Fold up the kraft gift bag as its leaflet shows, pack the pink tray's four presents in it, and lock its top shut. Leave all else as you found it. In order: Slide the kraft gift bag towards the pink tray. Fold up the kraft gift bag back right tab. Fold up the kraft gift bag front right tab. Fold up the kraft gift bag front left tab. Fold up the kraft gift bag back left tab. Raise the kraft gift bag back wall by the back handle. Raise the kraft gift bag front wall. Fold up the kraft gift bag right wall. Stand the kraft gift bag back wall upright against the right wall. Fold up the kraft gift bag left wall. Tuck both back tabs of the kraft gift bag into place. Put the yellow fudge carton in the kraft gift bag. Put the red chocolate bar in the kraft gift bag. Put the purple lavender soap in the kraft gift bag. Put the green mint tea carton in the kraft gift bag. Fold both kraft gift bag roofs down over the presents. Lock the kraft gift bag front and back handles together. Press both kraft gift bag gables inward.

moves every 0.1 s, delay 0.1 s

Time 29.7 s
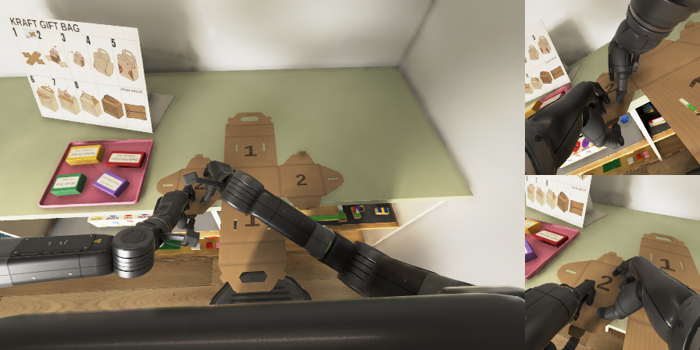C558 R458644332447585498496500600051t516502625i515592626m506544575r490541566l478539559e552626272 L451649317520596521504520402029t516484607i516423607m506456574r490460566l479461560e371579266 E498557

Rt496501500 L501493507490500499500e499487511
Ri499500499 L501495510492500500500
Rt496501499 L501498512493500500500
L500502511t499499499
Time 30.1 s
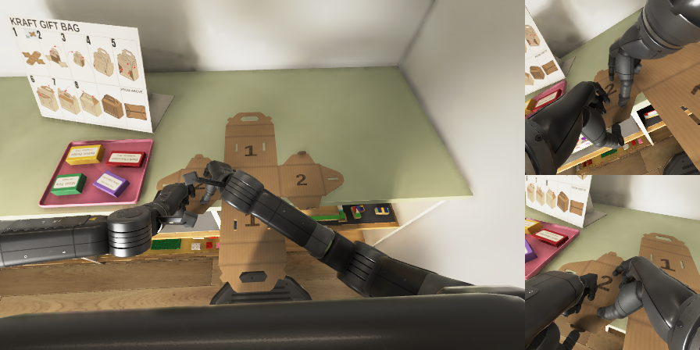C558 R458644332447585498496500600051t516502625i515592625m506544575r490541566l478539559e552626272 L452647319521598508504508400029t516484607i516423607m506456574r490460566l479461560e371575270 E498557

Rt496501499i499500500 L500504509
L500506506
Rt495501500 L500506504
hold
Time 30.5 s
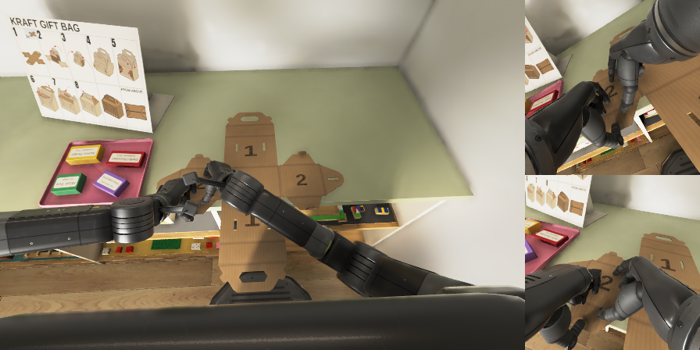C558 R458644332447585498496500600052t516502624i515592625m506544575r490541566l478539559e552626272 L452648322521598506504505400028t516482606i516423607m506456574r490460566l479461560e372575271 E498557

Rt495501500
Ri500499501
L500502502t500501500
Ri500498501 L500493500
R501505500 L497484500
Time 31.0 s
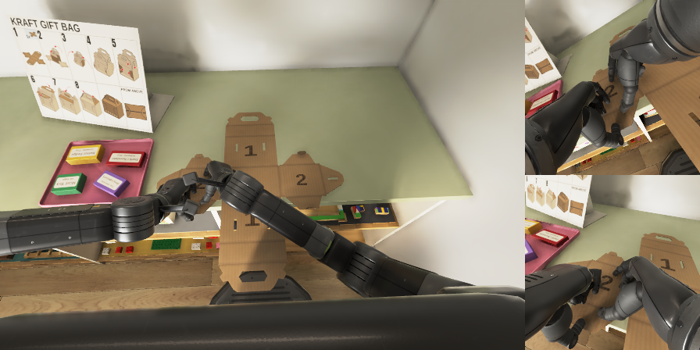C558 R458644332446584498496500600051t516502624i515592626m506544575r490541566l478539559e552626272 L451647322521598506504505400028t516483606i516423607m506456574r490460566l479461560e371575271 E498557

R501498500t495501500 L482482504
R503490500 L465487512499500500500
R509485502 L462493525497500500500
R515486505t501500500i500501499 L470496538496500500500
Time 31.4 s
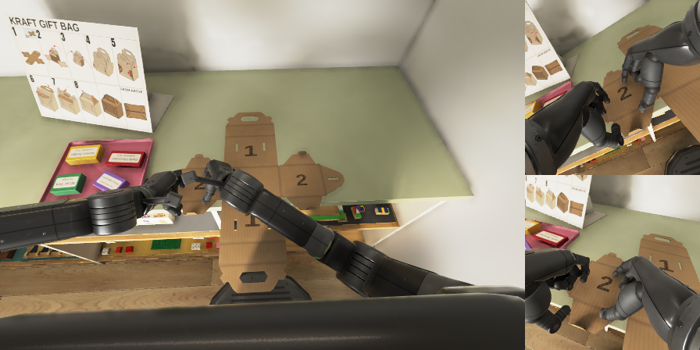C558 R460641332447585498496500600050t511503624i515591626m506544575r490541566l478539559e553626272 L441642326521598504504503400028t516483606i516423607m506456574r490460566l479461560e367567264 E498557

R516492511t503499500 L484498549495501500500e506491521
R512497517t504499500 L496500554495500500500e513495535
R502500520 L510501553495500500500
R494503519 L521503548495500500500
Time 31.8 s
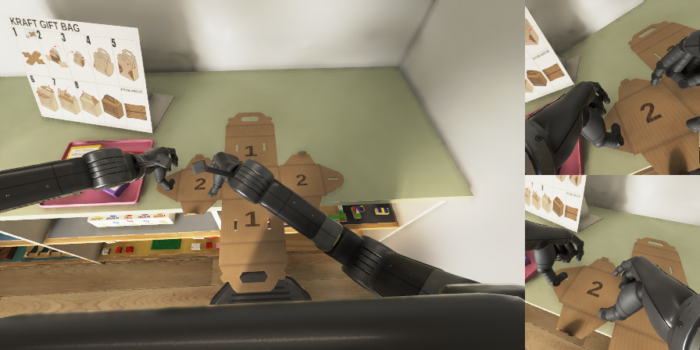C558 R464640338447585498496500600051t515502624i515592625m506544575r490541566l478539559e555625275 L438642346521598497504496400028t516483606i516423607m506456574r490460566l479461560e371565276 E498557

R486503514 L532503541496500500500
R484504510 L536503532497500500500
R489502504 L527502519
R496500501 L512500506
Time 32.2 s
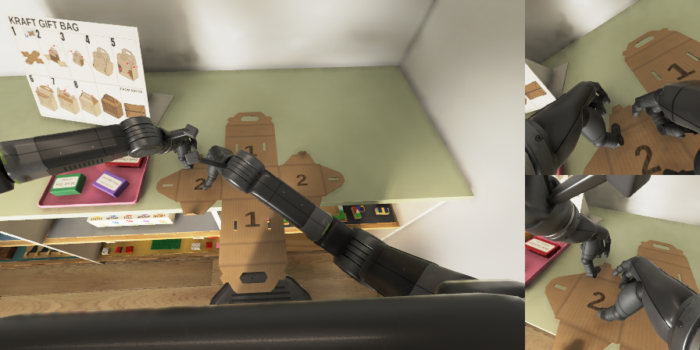C558 R458641342447585498496500600051t515502624i515592625m506544575r490541566l478539559e550623278 L450644359522597492503491400028t516483606i516423607m506456574r490460566l479461560e383568290 E498557

hold
hold
L500499499
hold
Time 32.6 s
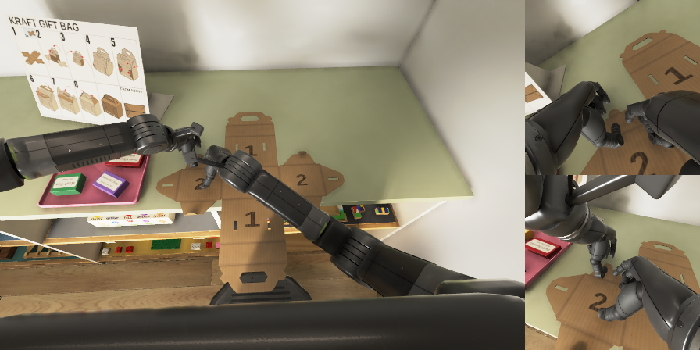C558 R458641342447585498496500600051t515502624i515592625m506544575r490541566l478539559e550623278 L450644359522597492503491400028t516483606i516423607m506456574r490460566l479461560e383568291 E498557

hold
R503499499
hold
hold
hold
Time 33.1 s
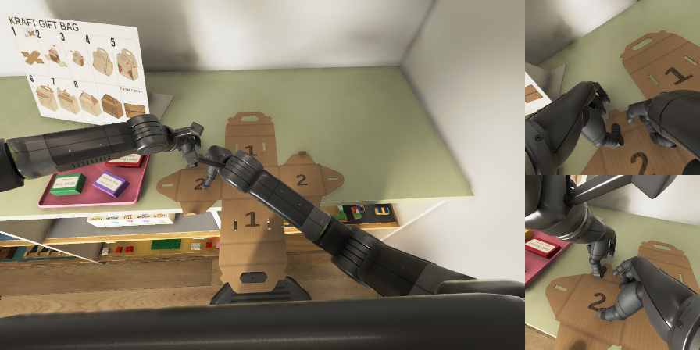C558 R459641342447585498496500600051t515502624i515592625m506544575r490541566l478539559e550623278 L450644359522597492503491400028t516483606i516423607m506456574r490460566l479461560e383568291 E498557

R501506499 L501506498
R500513499e502500498 L501512498
R500514499 L501514497
R501508499 L501510496
R501508499 L501506494
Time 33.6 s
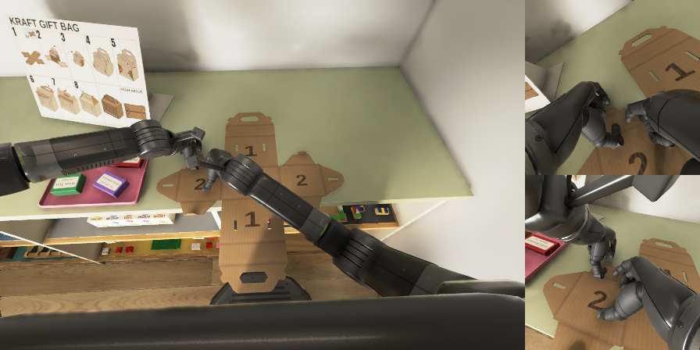C558 R458645343447585498496500600052t516500624i515592625m506544575r490541566l478539559e551623278 L450649359521597492503491400028t516483606i516423607m506456574r490460566l479461560e384571291 E498557

Rt498502501 L500502494
L500501492i500500501
Rt497502501i499500501 L500500492
L501498494
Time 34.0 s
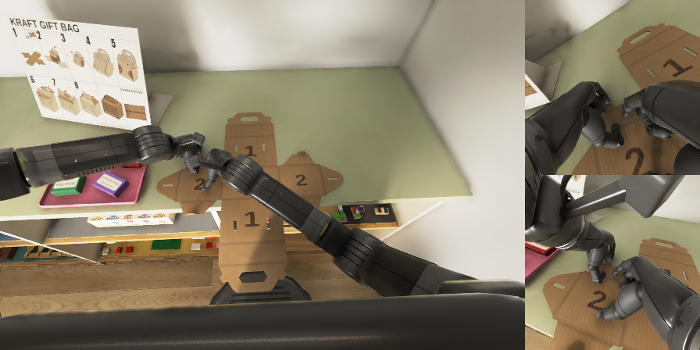C558 R458645343446584498496500600052t517501625i515592625m506544575r490541566l478539559e550623278 L450649357522597493503492400029t516483606i516422607m506456574r490460566l479461560e382571290 E498557

Rt496502500 L501498496e499495501
Rt496503500 L501497497i500504500
L500496498i500506499
L500495497
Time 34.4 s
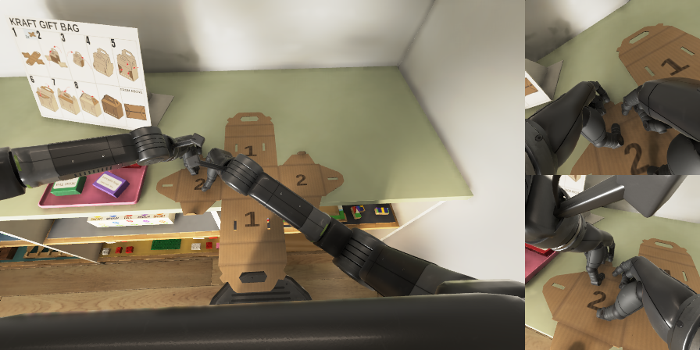C558 R458644343446584498496499600052t517500625i515591626m506544575r490541566l478539559e551623278 L450648356521597493503492400030t516483606i516419609m506456574r490460566l479461560e382570290 E498557

Rt495504500i499502499 L501495495i501508498
L501496492
L501499489i501509497
Rt495505500 L501503487i501510498
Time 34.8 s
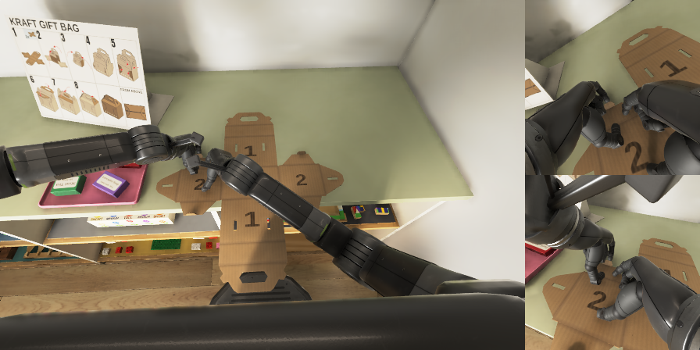C558 R458644343446584498496500600052t516500625i515591626m506544575r490541566l478539559e551623278 L450646355521597493503492400030t516483606i515419608m506456574r490460566l479461560e381569289 E498557

Ri499502500 L501508487i501509499
R501508499 L501508493
L501506499i500500501
Rt494504499 Li499498501
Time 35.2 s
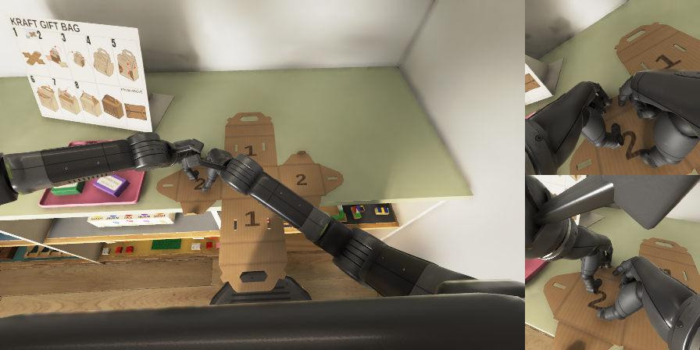C558 R458644343446584498496500600051t516502624i515593625m506544575r490541566l478539559e551623278 L450648351521597493503492400025t516483606i517429606m506456574r490460566l479461560e380571288 E498557

Li499497501
Li499495502
Rt494504500 L500499501i499494502
L500490502i499494502
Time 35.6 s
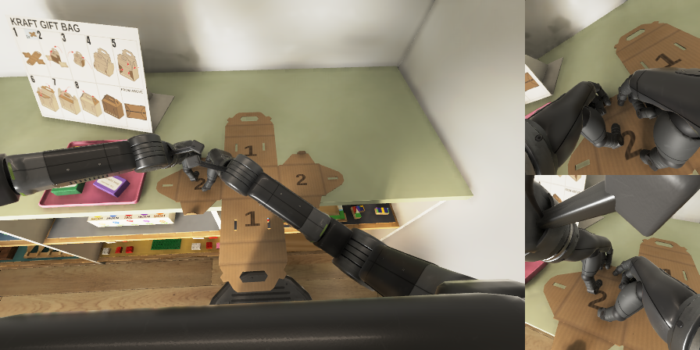C558 R458644343446584498496500600051t516502624i515593625m506544575r490541566l478539559e551623278 L451648351522597493503492400026t516483606i517428606m506456574r490460566l479461560e380571288 E498557

R503505500i500499499 L501482506i499494502
R509492500500500499500 L507482523500500499500
R519479500500498500500 L514488541501500498500i500499500
R534477500500495502500t497501500 L523494550502500498500i500501499e529500531
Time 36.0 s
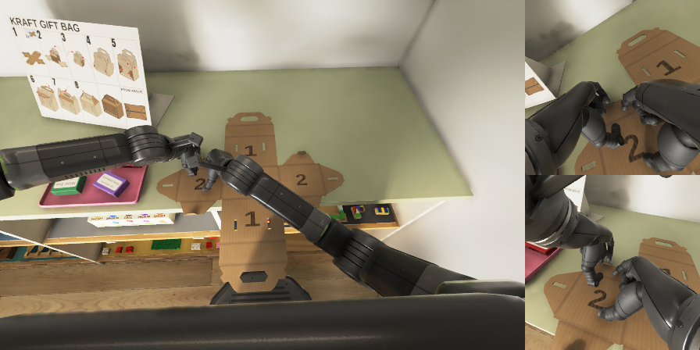C558 R460643342447585497496500600048t511505624i515592625m506544575r490541566l478539559e554623278 L452643356522597493503492400029t516483606i516422608m506456574r490460566l479461560e384569292 E498557

R547487498500493502500t503497501i500500501 L529497550503499498500e534502532
R554497497499492502500t504497501 L531499547503499498500e537504531
R553499495499491502500t504497500 L531500546503500498500
R552499495499491502500 L530500546503500498500
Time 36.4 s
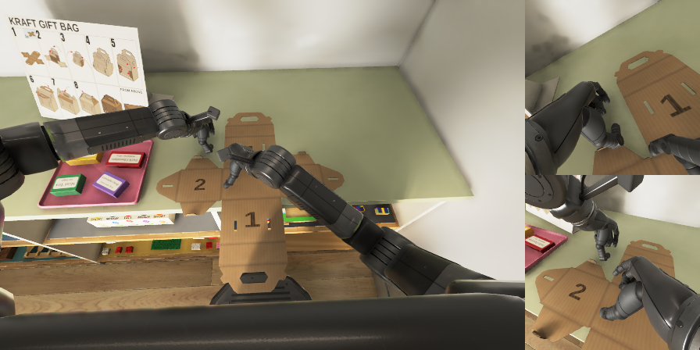C558 R478638341445583492486501599051t513502625i515592625m506544575r490541566l478539559e573621277 L463642376526597495503494400029t516483606i516423607m506456574r490460566l479461560e398570304 E498557

R552500496499491503500e557481493 L531500546503500497500
R552502496499491503500 L532501545503499498500
R552502497499491502500 L533502543503499498500
R547503496499492502500 L532503538503500498500
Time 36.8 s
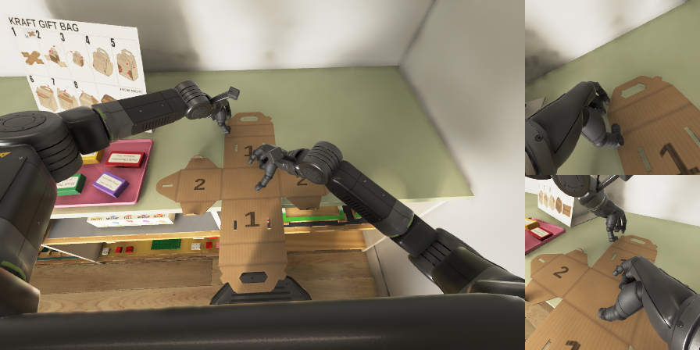C558 R499639339444582484474501597051t515502624i515592625m506544575r490541566l478539559e595613273 L476643395529596498503497400029t516483606i516423607m506456574r490460566l479461560e419573313 E498557

R542503497500492502500 L529503534
R532503497500494502500 L523503526502500499500
R518501498 L513502514
R505500498
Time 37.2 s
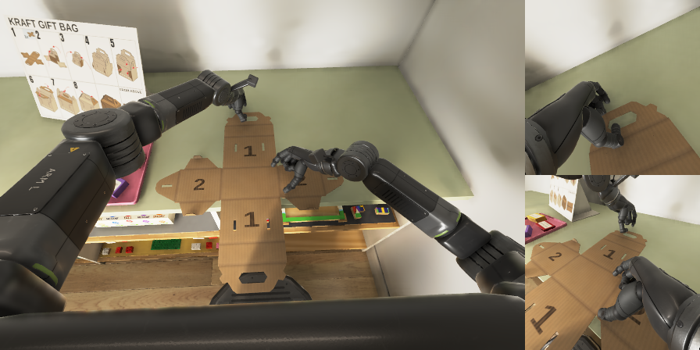C558 R514640337444580479465500594051t515502624i515592625m506544575r490541566l478539559e606606269 L487644408531595500503499400029t516483606i516423607m506456574r490460566l479461560e439576315 E498557

R498499498499499500500 L498499499501499500500
hold
L499499499
hold
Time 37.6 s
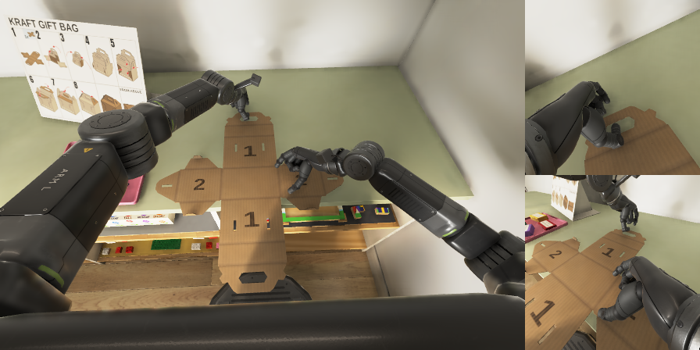C558 R515640337444580477464501593051t515502624i515592625m506544575r490541566l478539559e606606269 L487644408531595501504500400029t516483606i516423607m506456574r490460566l479461560e439576315 E498557

hold
hold
R498499499 L499499498
R497500498 L498499498
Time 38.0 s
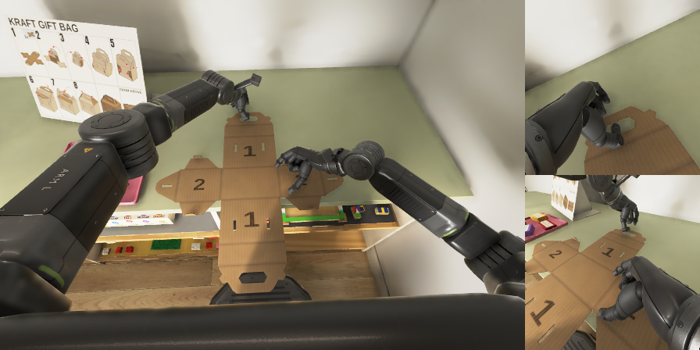C558 R515640337444580477464501593051t515502624i515592625m506544575r490541566l478539559e606606269 L487644408531595501504500400029t516483606i516423607m506456574r490460566l479461560e439576315 E498557

L498499498
R498499499
hold
hold
R499507499 L498505499t500499500i500501500
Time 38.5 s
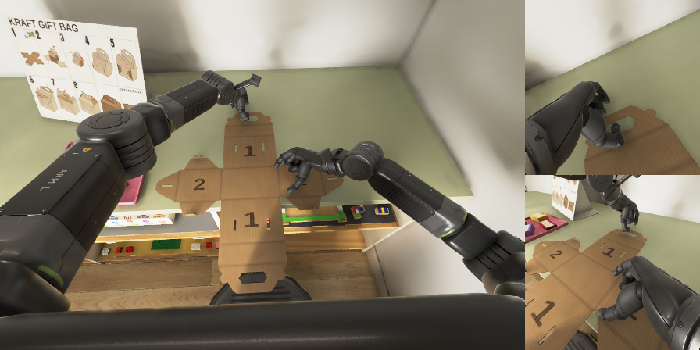C558 R514640337444580477464501593051t515502624i515592625m506544575r490541566l478539559e606606269 L487644408531595501504500400029t516483606i516423607m506456574r490460566l479461560e439576315 E498557

R498514499 L497511499t501495500i501505500
R498516499 L498513498
R499511499 L499509499t501496500i501505500
R500508499 L499506499t500498500i500504500
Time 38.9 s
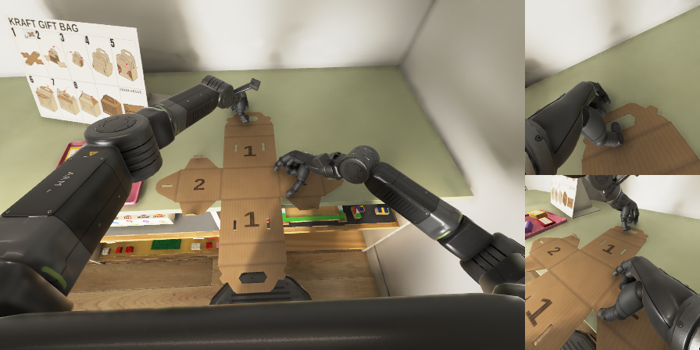C558 R514644337444580478464501593051t515501624i515591626m506544575r490541566l478539559e605607269 L487648408531595501503500400023t517479606i517426607m506456574r490460566l479461560e441579314 E498557

R500509498 L499505499
Rt498501500 Lt500499500
Lt500498500
Ri497502499 Lt500497500i501504499m500500499r500500499l500500499
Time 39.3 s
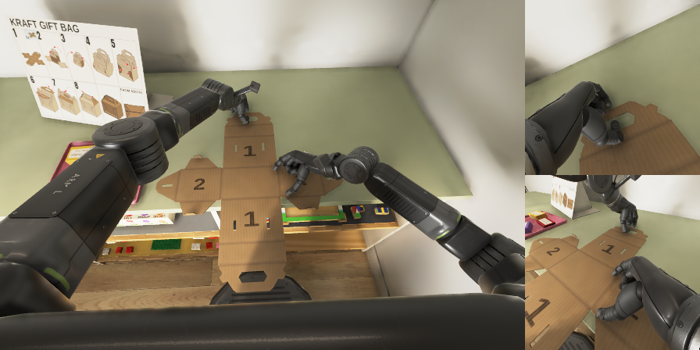C558 R514645338443579478464500593051t517501624i517591626m506544575r490541566l478539559e605607270 L486649408531595501504500400019t517477606i517430607m506456574r490460566l479461560e443580315 E498557

Rt497502500 L499503500t500492498i501509497m500500497r500500497l500500497
Rt496502500 Lt500490498i502511496l501500497
Rt496502501i496502500 Li501508498m500500497r500500497
Lt500493499i501506499m500500497r500500497l501499498
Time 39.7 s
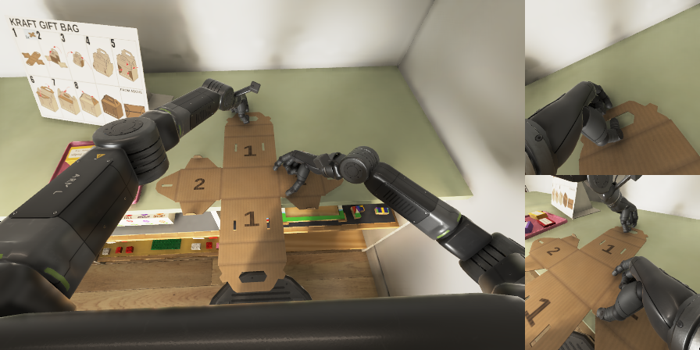C558 R514645338443579478464500593052t517501624i517591625m506544575r490541566l478539559e605607270 L486650408531595501504500400009t518471604i518437605m506456571r490460564l479461557e443580315 E498557

Rt495502501 Lm500500497l501500498
Rt495502500i496503499 Lt500494499i501506499m500500497r500500497l500500498
Rt495502500 L499499500t500493498i501508498m500500497r500500497l500500498
Ri496503499 L499495500502500500500m500500497l500500498
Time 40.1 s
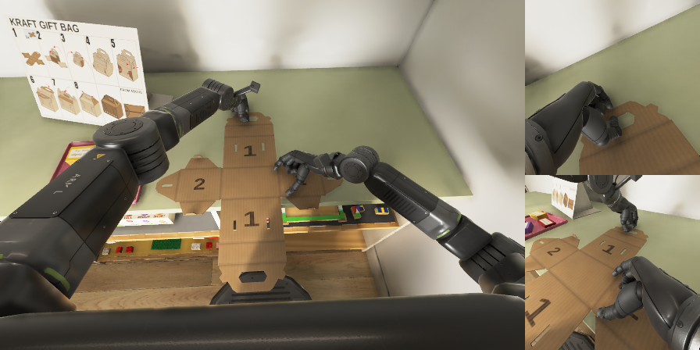C558 R514644338443579478464500593051t516501625i516591626m506544575r490541566l478539559e605607270 L487649408531595501504500400007t518469605i518438606m506456568r490460561l479460555e443580315 E498557

L499487499504500500500t501492497i502510497m500500497r500499497l500499498
Rt495503500 L499478498507500500500t500495497i501507497m500500497l500499498e469484504
L499470495509500500500t500497498i500505498m500499498
Ri496504499 L500463491512500501500i500504498r500499499l500499499
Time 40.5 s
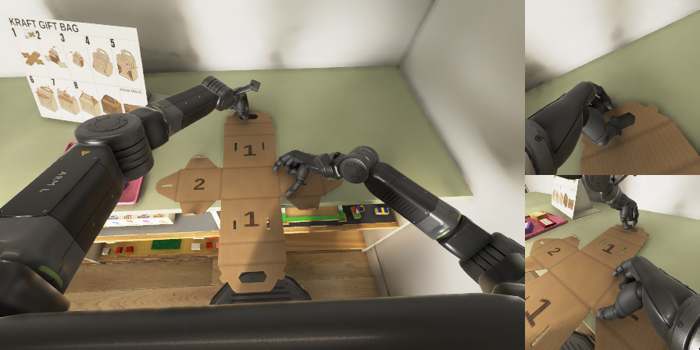C558 R514645338443579478464500593051t516501625i515591626m506544575r490541566l478539559e605607269 L486644408531595508504507400007t518469607i518439608m506456564r490459557l478459552e432574316 E498557

Rt495503499 L500457486514500501500r499498499
L501453481516500500500t500498499i501505498
L501452476517500500500t500498500i501505498
Rt495504500i496504499 L501461478514500500500t500496499i501507497
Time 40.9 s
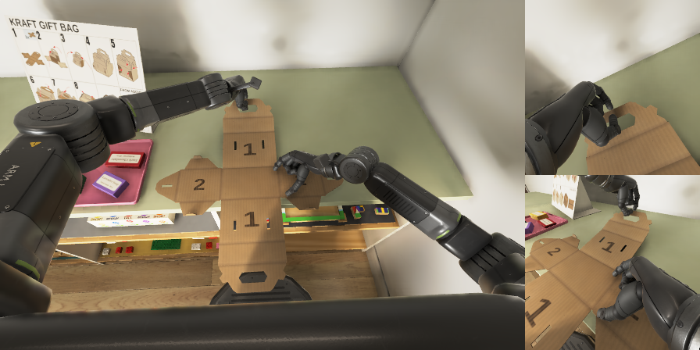C558 R514645338443579478463500593052t516501624i515591626m506544575r490541566l478539559e605607269 L486629404529592525503525403004t518466604i518440607m506455563r490458556l478458551e419570314 E498557

Rt494504500 L500479488508500500500t501494498i501506498
Lt500500502i500500503m500501511r500502510l501503508
Lt500499503i500501503
L500500502t500499503i500502503
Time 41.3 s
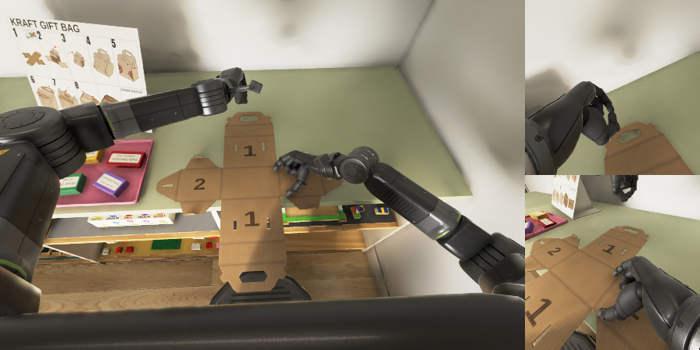C558 R514645338443579478464500593051t515502624i515592625m506544575r490541566l478539559e605607270 L487618399529588537503538407000t518461604i519447605m506456565r490458558l478459553e411571312 E498557

Lt499497501i500504500
R499500500500500500500i497504498 Lt500496500
Lt500499499
R500500501t495503501 L499500500t501496497i501505497m500500499r500500498l500499499
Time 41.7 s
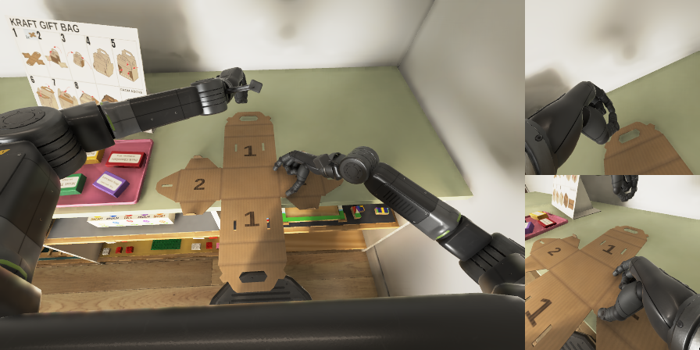C558 R514644338443579477463500593052t514502624i513594624m506544575r490541566l478539559e605607270 L487618399529588536503537407000t518460607i519448608m506456574r490460566l479461559e411571311 E498557

Ri502498501 Lt501492495i502508495m500500497r500500497l501500497
Rt497504501i503497502 Lt501491495i502509494l501500497
Rt497504500 Lt501492496i501507495m500500497r500500497l501499497
R501505499501500499500i501498501 L500494495503500500500t500497499i500503499m500500497r500500497l501500497
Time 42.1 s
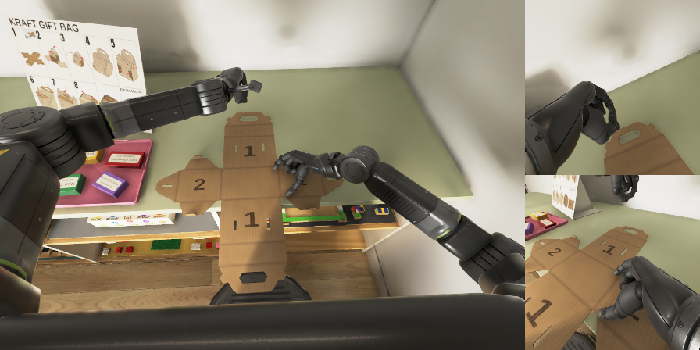C558 R514644338443579477464501593052t513502625i514594625m506544575r490541566l478539559e605607269 L487618399529588536503537407000t518460606i520449608m506456571r490460564l479461557e411571311 E498557

R502510499501500498500 L500486490506500500500t500499499i500502499m500500497l500500498
R502511498t497504500 L501476480510500500500m500500497r500499497l500499498
L501467469514500500500r500499498l500499499
L501466461517500501500r500499499l500499500e479505487
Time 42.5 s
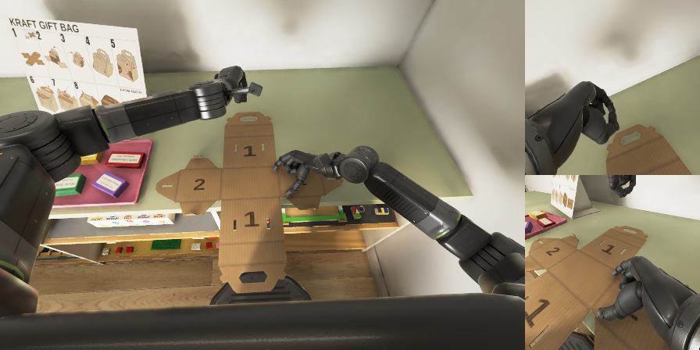C558 R514645338444580478463500593052t517501625i517592626m506544575r490541566l478539559e605607270 L487612394529584545503546411000t517460606i520449608m506456567r490459560l479460554e406573308 E498557

Rt493504499 L501469457518500501500m500500501e481507487
Ri498499499 L502473454518500501500m500500501r500500501l500500501e484511486
Ri497499499 L503478451518500500500e487514486
Rt492504500 L503483451518500500500e491515487
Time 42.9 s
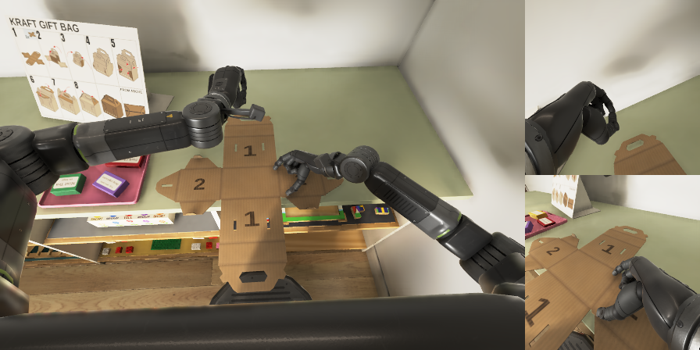C558 R514645338444580478463500593052t517502624i517593625m506544575r490541566l478539559e605607270 L488599376528571565503567426000t517460606i520449608m506456568r490459560l478460554e399576303 E498557

Ri497498500 L503489449518500501500i500501499e494518487
Rt492505500 L502494463513500501500e497515491
Rt492505500i497497500 L501497482
Rt492505500i497497500
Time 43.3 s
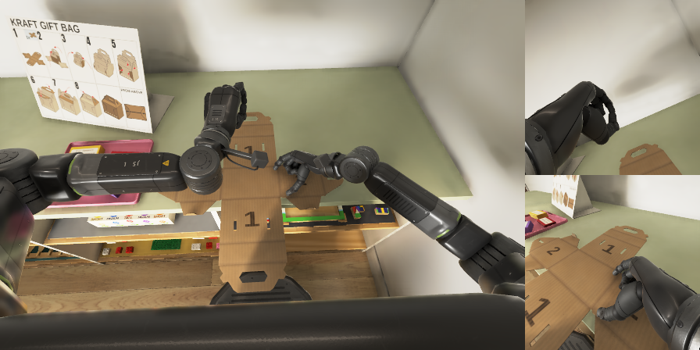C558 R514645338444580478463500593052t517502624i516593625m506544575r490541566l478539559e605607270 L488594360528556578502581441000t517460606i519448608m506456568r490459560l478460554e397582299 E498557

hold
Rt492504500i497496500
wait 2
Ri497496501 L500501502
L500502503
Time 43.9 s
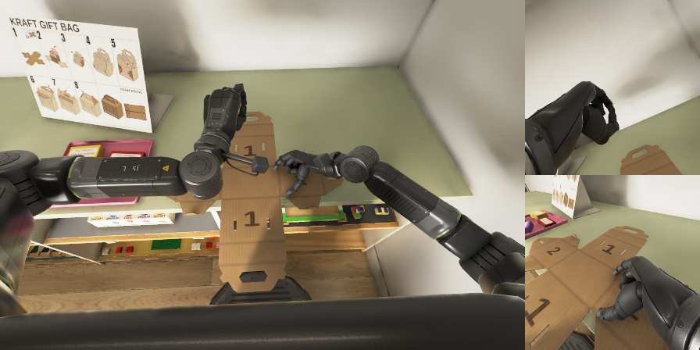C558 R514645338444580478463500593052t516501624i515593625m506544575r490541566l478539559e605607270 L489594360528556578502581441000t517460606i519448608m506456568r490459560l478460554e397581299 E498557

Rt492505501i497496501
hold
Ri497496500 L500500501
hold
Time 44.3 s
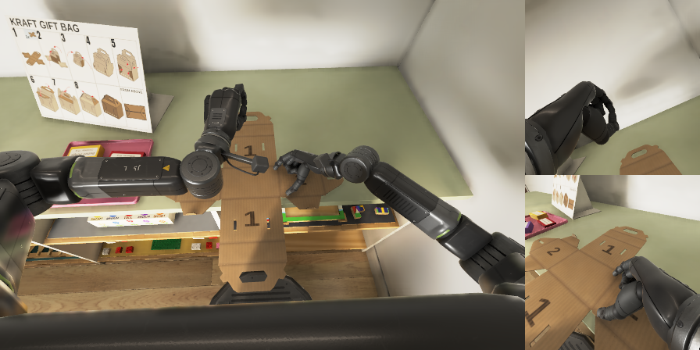C558 R514644338444580478463500593051t516501625i515592626m506544575r490541566l478539559e605607270 L489594360528556578502581441000t517460606i519448608m506456568r490459560l478460554e397582299 E498557

L500501502
Rt492505499 L498509512494500500500t500501500i500498500m500500501r500500501l501500501
L496519525487500499500t500508501i499490501m500501503r500500502l501501502
L495525534482500499500t500512499i498483500m500502504r500502503l501502503e502489506
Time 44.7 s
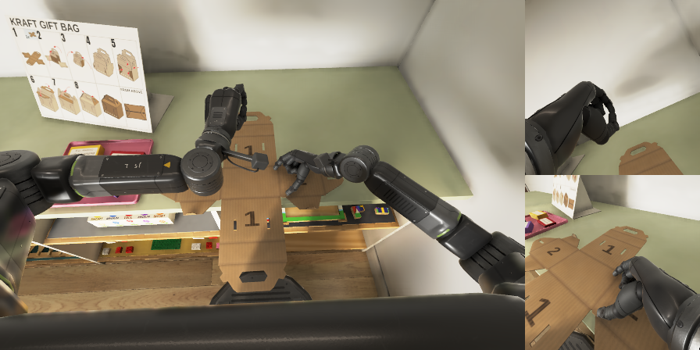C558 R514644338444580478463500593052t516502625i515592626m506544575r490541566l478539559e605607270 L488598365528562573502576435000t517462606i519445608m506457569r490459561l479460555e397581300 E498557

L495528536481500499500t500514501i498484500m500501504r500502503l500502503e504488509
L495527538480500499500t499510502m500499504r500501503l500500502e507487511
Ri498496499 L495528536480500499500t499505501i499497500l500500501e509489511
L495527537481500499500t500501500r500499501l500499501e512487512
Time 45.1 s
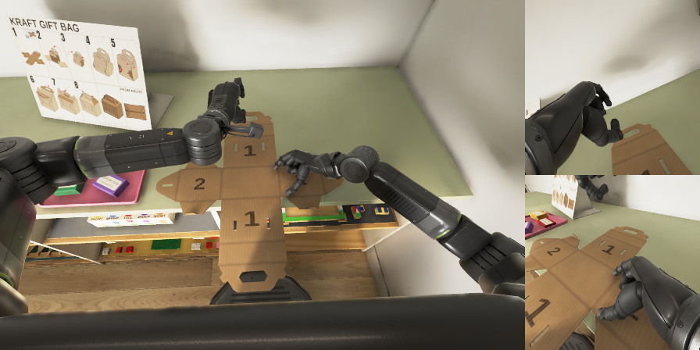C558 R514645338444580478463500593052t516501624i515592625m506544575r490541566l478539559e605607270 L486610379529579554503556417017t517476607i517430608m506457574r490461565l479461558e400576303 E498557

L494529536481500499500r500499501
L494528536481500499500
L494528536481500499500l500500501
Rt493506500i498495501 L495529536481500500500
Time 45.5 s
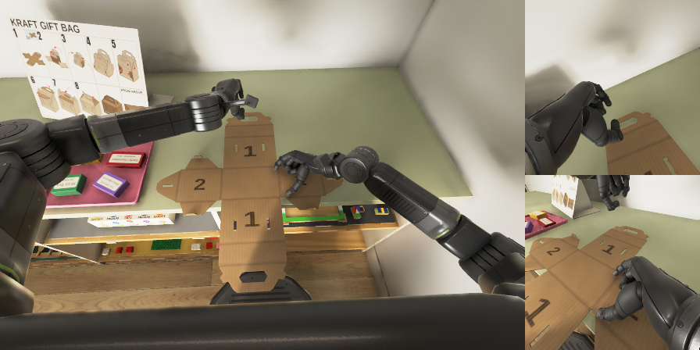C558 R514645338444580478463500593052t516501624i515592625m506544575r490541566l478539559e605607270 L484623392530590531504532405017t517476607i517430608m506457574r490460566l479461559e407572309 E498557

L495530536480500500500
L496527533483500499500
L496526530485499499500
L498527524488499499500
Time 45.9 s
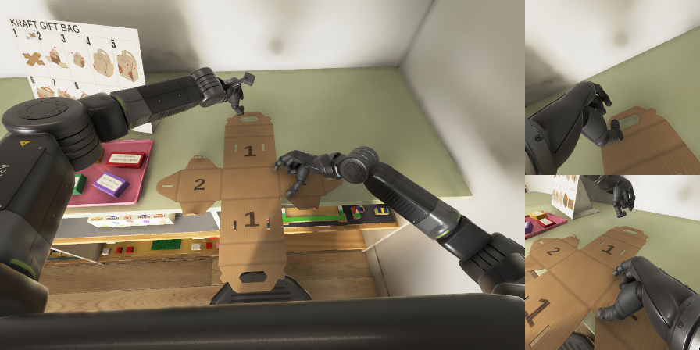C558 R514645338443580478464500593052t516501624i515592625m506544575r490541566l478539559e605607270 L483634405531595508504508400017t517476607i517430608m506456574r490460566l478461560e423570316 E498557

L503530515492499500500
L506531507496500500500
Rt493507500 L507528502
L505521501
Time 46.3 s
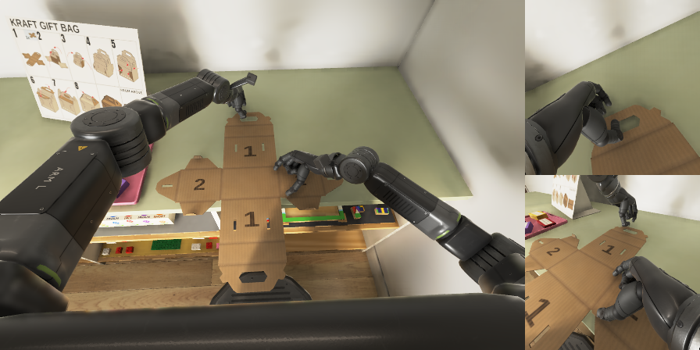C558 R514645338443579478463500593052t517501624i515592625m506544575r490541566l478539559e605607269 L485646409531595501503499400017t517476607i517430608m506456574r490460566l478461560e440577316 E498557

L504516501
L503512500
L501507500
hold
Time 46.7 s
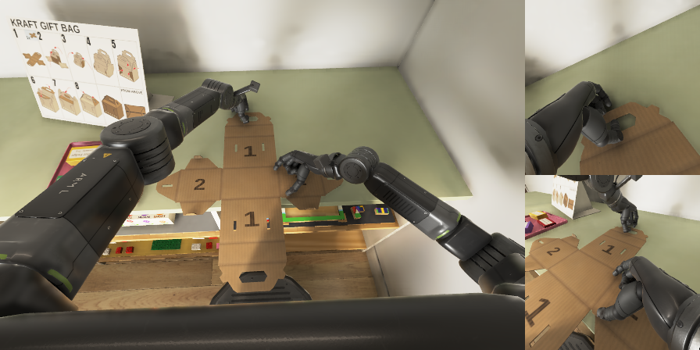C558 R514645339444580478463500593051t517502624i515592625m506544575r490541566l478539559e605607270 L486650410531595501504500400017t517476606i517430607m506456574r490460566l478461560e447579315 E498557

hold
Lt500499501i500501501
Lt500496501i500505501
hold
Li500505500
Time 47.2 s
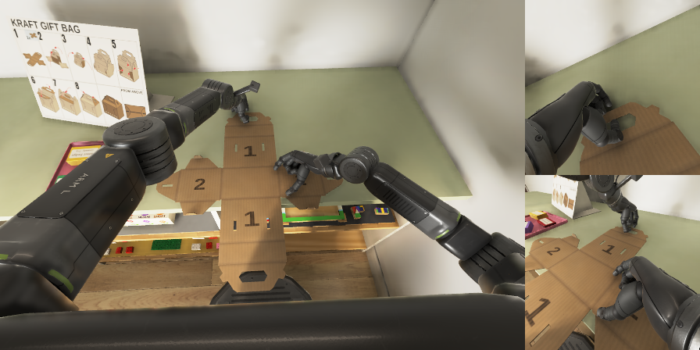C558 R514645339444580478463500593051t517502624i515592625m506544575r490541566l478539559e605607270 L486650410531595501504500400015t517475606i517434608m506457574r490460566l478461560e447579315 E498557

Lt500496500i500505500
Li501505500
Ri498494500 Li501505500
Rt492506500 Lt500496501i501505500
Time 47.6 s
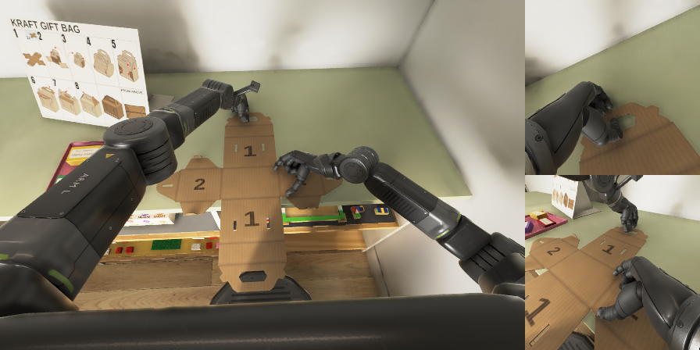C558 R514645339444580478463500593051t517502624i515592625m506544575r490541566l478539559e605607270 L486650410531595501504500400011t518473606i518438608m506457574r490460566l478461560e447579315 E498557

Lt500497501i500505500
Lt500501501i500505501
Ri498494501 Lt500499500i500501499
Lt500495498i501504497m500500498r500500498l501500498
Rt492505501i498494501 Lt500491497i501507496m500500497r500500497
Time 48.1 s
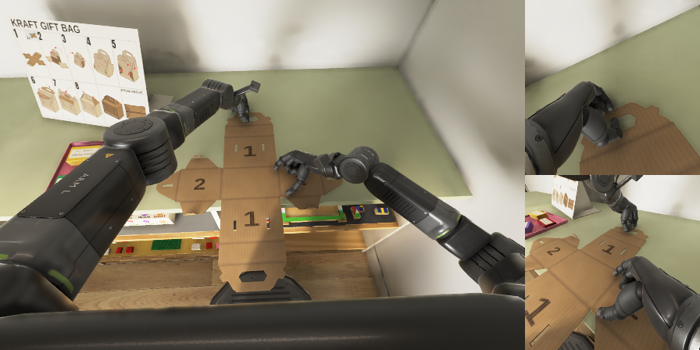C558 R514645339443580478464499593051t517502624i515592626m506544575r490541566l478539559e605607270 L487650410531595501504500400008t518471606i518441608m506456574r490460566l479461559e447579315 E498557

Rt492505500 Lt501491496i502509495m500500497l501500497
L499506501m500500497r500500497l501500497
Ri499494500 L499501501501499500500t501492496m500500497r500500497
Rt493504500 L500496501502499500500t500492496m500500497r500500497l500500498
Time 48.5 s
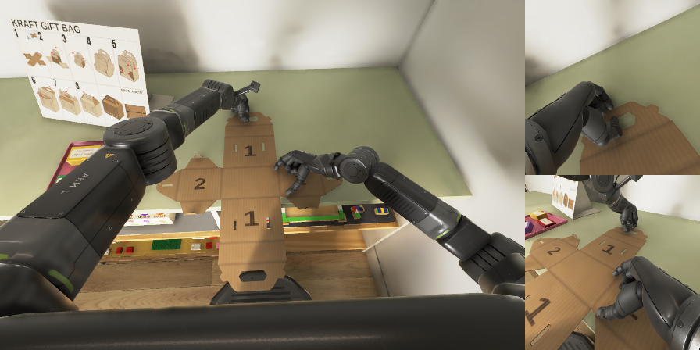C558 R514645339444580478464499593050t516503625i514592626m506544575r490541566l478539559e605607271 L486650410531595501504500400007t518470606i519440608m506456571r490460562l479461556e447579315 E498557

L500486500505500500500m500500497r500500497l500500498e469486505
R500510498499500498500 L500476499507500500500e465479506
Ri499496500 L498467495510500501500m500500497r500499497l500499498
L498461490513500501500
